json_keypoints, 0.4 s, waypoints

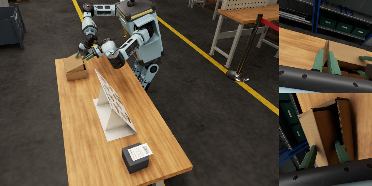R 519 -42 917, 61 0 -79, -79 0 -61, 48. L 470 123 995, 88 3 -47, 5 -100 2, 13. Base. Camera 593 1641 1810, -28 -73 -62, -94 33 3
{"right": {"points": [446.2, -41.6, 1011.9, 546.0, -41.8, 937.3, 492.4, -41.9, 896.2]}, "left": {"points": [363.5, 118.7, 1050.9, 470.4, 106.3, 995.3, 468.7, 139.4, 994.6]}, "base": [0.0, 0.0, 0.000]}

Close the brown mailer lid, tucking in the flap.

{"right": {"points": [470.7, -41.8, 1026.5, 545.9, -42.8, 926.6, 479.8, -42.5, 901.8]}, "left": {"points": [363.8, 118.3, 1050.3, 470.9, 106.1, 995.0, 469.1, 139.2, 994.3]}, "base": [0.0, -0.2, 0.000]}
